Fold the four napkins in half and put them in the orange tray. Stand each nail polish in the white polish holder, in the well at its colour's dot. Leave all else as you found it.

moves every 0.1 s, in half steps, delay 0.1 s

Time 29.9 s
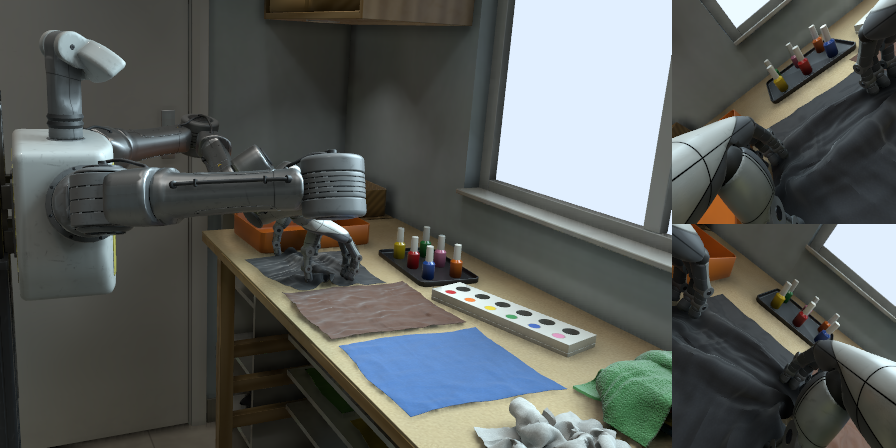C515 R501625622500600500591500541072t511506633i525595635m506595635r488596632e500557526 L483625663499600500409499460073t511494633i525404636m506405635r489404631e411568729

hold
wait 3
R498502500 L498502500
R498504500 L498504500
R498506500 L498504498
R498506498500500502500 L498504498
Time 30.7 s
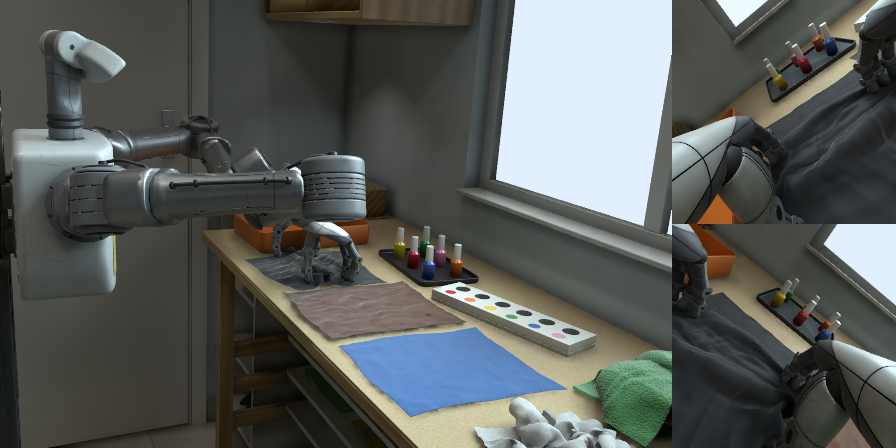C515 R502626622500600500591500540072t511506633i525595635m506595635r488596632e500558526 L483626664500600500409500460073t511494633i525404636m507404635r489404631e411569729

R498506498
L500504500
Li500501499
Lm500501501
hold
Rm501501501
hold
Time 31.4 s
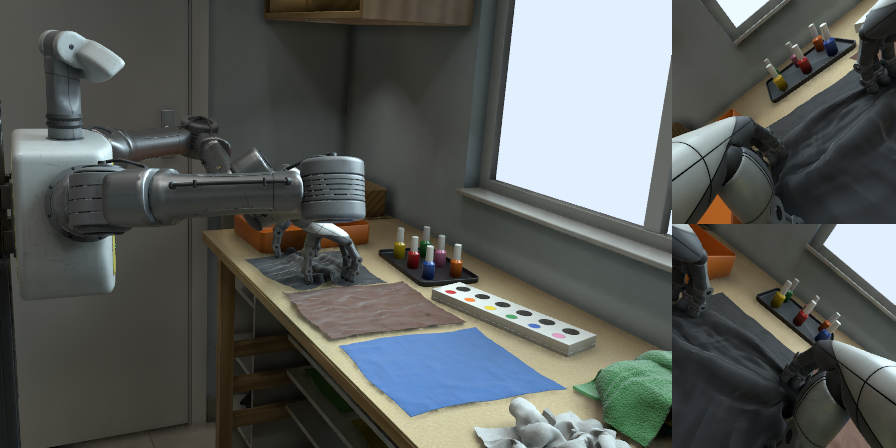C515 R502626622500600500591500540072t511507633i525595635m506595635r488596632e500558526 L483626664500600500409500459073t511494633i525405635m506405635r489404631e411569729

hold
Rm500501501
Rm500501502
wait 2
R498508498
Lm501500501
hold
R498506500
Rm501502501 Lt501495501i500505501m500503501r500503500
Lt501493500i500507500m500505500r500505500
L498504498t501494500i500506500r500505500
Lt501496500i500505500m500505500r500505500
Rm501503501 Lt501496500i500505500m500505500r500505500
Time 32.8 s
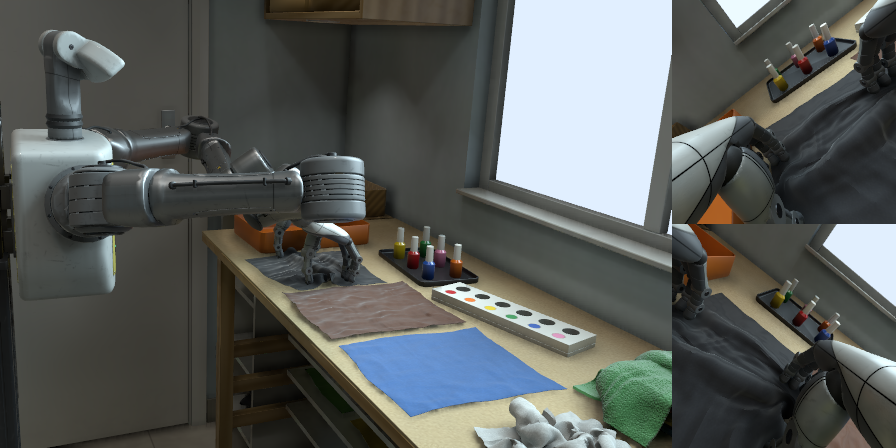C515 R502626622501600500592499540072t511507633i525595635m507594635r488596632e500558526 L483626664500600500409500459063t512488634i525412635m507406635r489409631e411569729

Lt501496500i500505500r500505500
Lt501496500i500505500m500505500r500505500
Lt501496500i500505500m500505500r500505500
Rm500504501 Lt501496500r500505500
Li500505500m500505500r500505500
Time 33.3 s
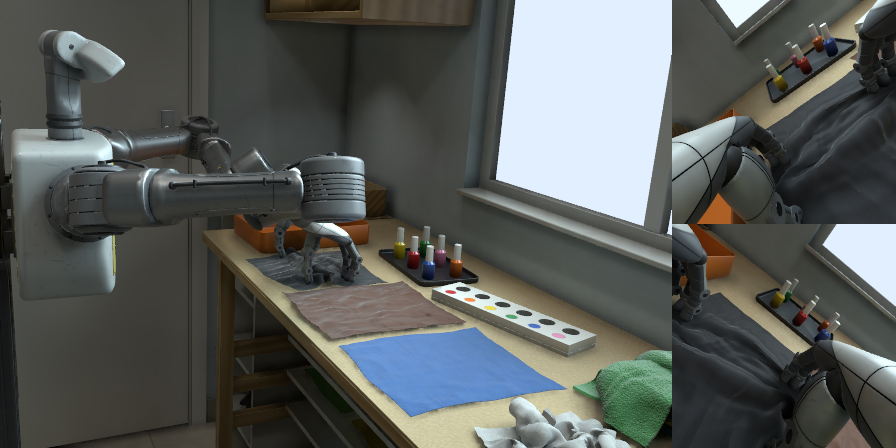C515 R502626622500600500592499540072t511507633i525595635m507595635r488596632e500558526 L483626663500600500409500459053t513482634i525417635m507410635r489417631e411569729

Lt500497500i500505500m500505500r500505500
Lt500497500r500505500
Li500505500m500505501r500505500
Lt500497501i500505500r500505500
Lt500497500i500506500m500505500r500505500
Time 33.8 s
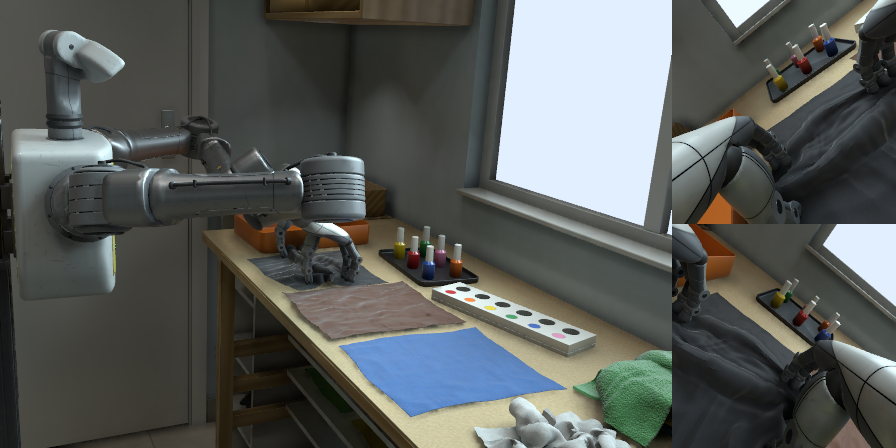C515 R502626622500600500592500540072t511507633i525595635m506595635r488596632e500558526 L483626663500600500409500459045t514478634i525420636m507414635r489425631e411569729

Lt501496500i500506500r500505500
Lt501496500i500506500m500501500r500505500
L498502500t501496500i500506500r500505500
R498506498m501504500 Li500502499r500505500
L498504498t501496500r500505500
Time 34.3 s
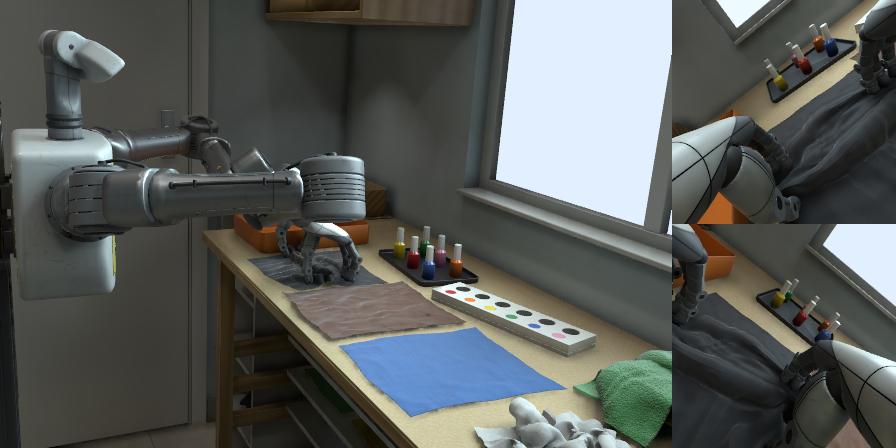C515 R502626622500600500592500540072t511507633i525595635m506595635r488596632e500558526 L483625664500600500409500459036t515474634i525425636m507416635r489432631e411569729

Lr500505500
Rm501504501 Lt501496500r500505500
Lt501496500i500499500r500505500
R498506500 Lr500505500
Lt501496500r500505500
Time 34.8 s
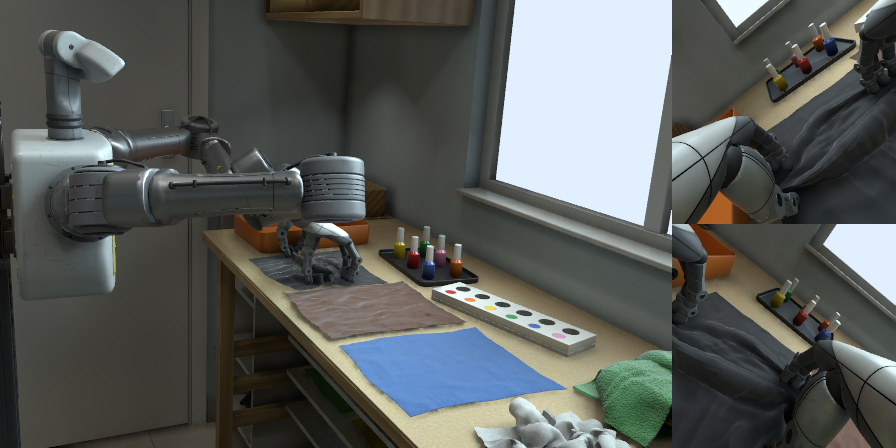C515 R502626622500600500592500540072t511507633i525595635m507596635r488596632e500558526 L483626663500600500409500459032t515469634i525425635m507415635r489440631e411569729

L498504500r500505500
Lt501496500r500505500
Lt501495500r500505500
Rm500504502
L500504500t501494500
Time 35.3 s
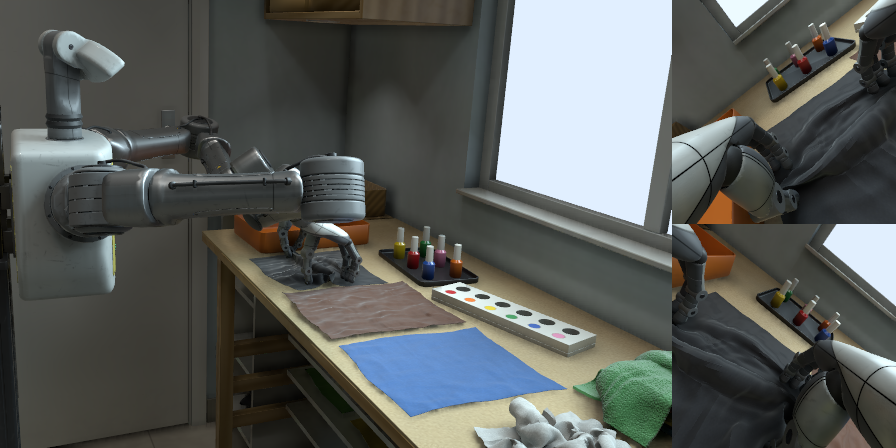C515 R502626622500600500592500540072t511507633i525595635m507596635r488596632e500558526 L483626663500600500409500459031t516467635i525425635m507415635r489447632e411569729

Lt501493499
Lt501493499
Rm501503501 Lt501492499
hold
L500502500t501494499
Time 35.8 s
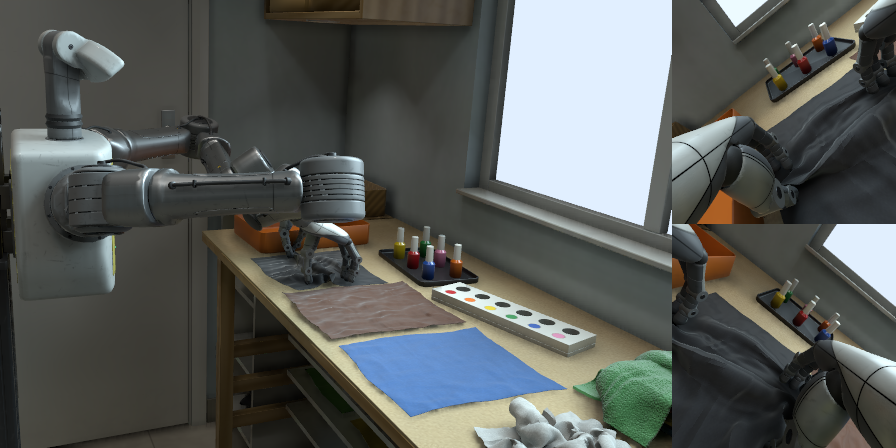C515 R502626622501600500592499540072t511507633i525595635m506595636r488596632e500558526 L483625663499600500409499460026t516463635i525425635m507415635r489449631e411569729

L500504500t501493499
hold
Lt501496500
Rm501504501 Lt501495500
hold
